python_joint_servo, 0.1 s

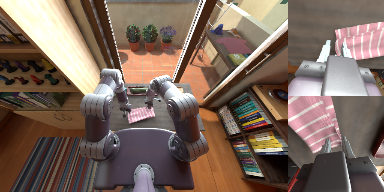R joints -20 50 44 67 0 20 -76, 437 -50 41, 0 0 -100, 99 10 0, 34. L joints -6 47 37 96 -3 0 1, 374 156 45, 0 0 -100, -13 -99 0, 34. Torso joints 829. Base. Head 0 57. Camera 13 1 891, 54 0 -84, 0 -100 0
right.servo_j([-0.353, 0.869, 0.770, 1.162, 0.008, 0.342, -1.326])
right.gripper.move(0.034)
left.servo_j([-0.104, 0.827, 0.648, 1.668, -0.050, -0.008, 0.021])
left.gripper.move(0.034)
torso.move(0.829)
base.move(0.000, 0.000, 0.000)
head.move(0.000, 1.001)

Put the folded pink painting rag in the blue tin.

right.servo_j([-0.358, 0.839, 0.776, 1.188, -0.014, 0.345, -1.152])
left.servo_j([-0.107, 0.846, 0.548, 1.734, -0.083, 0.007, -0.100])
head.move(-0.002, 1.001)
